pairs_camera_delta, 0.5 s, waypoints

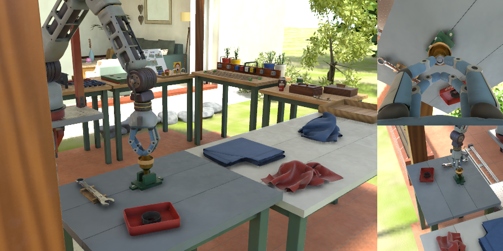R -155 89 1273, 0 96 29, 99 4 -13, 14, tips 18 -15 146, 18 15 146, -18 6 143, -18 -6 143. Camera 590, 0 -96 -29

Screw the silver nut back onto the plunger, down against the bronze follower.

position x=-16 y=-4 z=+12 rotation rx=-0.3 ry=+63.7 rz=+19.1 grip=-14 thumb thumb_x=+0 thumb_y=+11 thumb_z=-5 index index_x=+0 index_y=-15 index_z=-6 middle middle_x=+0 middle_y=-7 middle_z=-3 ring ring_x=+0 ring_y=+7 ring_z=-4
